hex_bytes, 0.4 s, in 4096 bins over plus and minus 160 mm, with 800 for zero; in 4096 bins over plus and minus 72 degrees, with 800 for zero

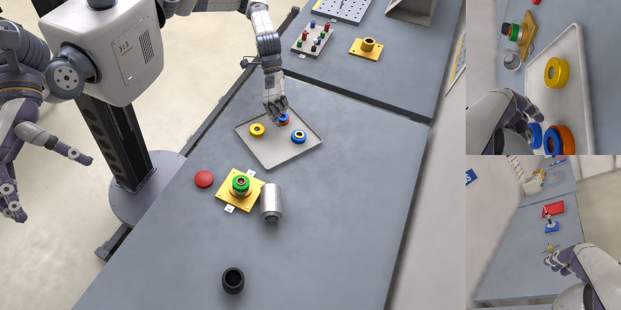R -269 431 263, 66 57 -49, -64 7 -77, 96, tips 15 -12 123, 21 106 124, 4 106 125, -13 107 122, -28 104 102. L 160 808 764, 51 84 -20, 36 0 93, 44, tips 15 -6 125, 15 -88 126, 6 -43 74, -10 -40 66, -21 -39 60. Base. Camera 842, 0 80 60, 100 0 0

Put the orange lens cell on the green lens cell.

8008008008008008000008008008008008008008008008008008008008008008008427FF8708008008008D88067E6801802821802800800800800800800800800800800800800
